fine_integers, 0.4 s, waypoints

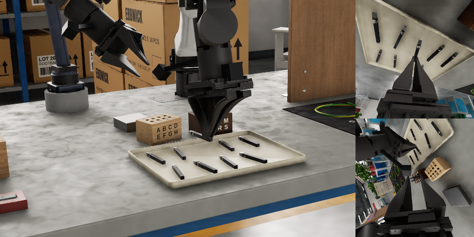R 342 18 143, 65 45 -61, -32 -56 -76, 25. L 483 70 41, 21 -2 -98, -11 99 -4, 5. Camera 1297 -476 330, -83 50 -26, 52 85 -3
34186,1846,14294,-21822,7769,-6708,2470,48322,6975,4053,-1644,29222,-474,483

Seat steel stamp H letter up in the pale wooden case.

34154,1914,14316,-21805,7778,-6710,2470,45154,5366,8369,-2925,30756,-4433,0
